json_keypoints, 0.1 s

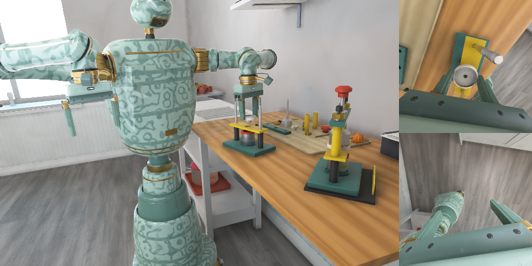R 327 -335 1080, 1 0 -100, 0 -100 0, 110. L 389 217 1016, 0 0 -100, -7 -100 0, 55. Base. Camera 1056 -507 1241, -78 56 -28, 60 80 -7
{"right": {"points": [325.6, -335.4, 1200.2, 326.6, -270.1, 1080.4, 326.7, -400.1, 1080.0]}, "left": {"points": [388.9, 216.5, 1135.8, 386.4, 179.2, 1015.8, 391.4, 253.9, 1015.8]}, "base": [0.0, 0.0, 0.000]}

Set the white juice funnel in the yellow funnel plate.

{"right": {"points": [325.3, -335.4, 1200.3, 326.3, -269.9, 1080.6, 326.4, -399.9, 1080.1]}, "left": {"points": [387.6, 210.2, 1134.0, 385.2, 175.5, 1014.1, 389.8, 244.2, 1013.9]}, "base": [0.2, 0.0, 0.000]}
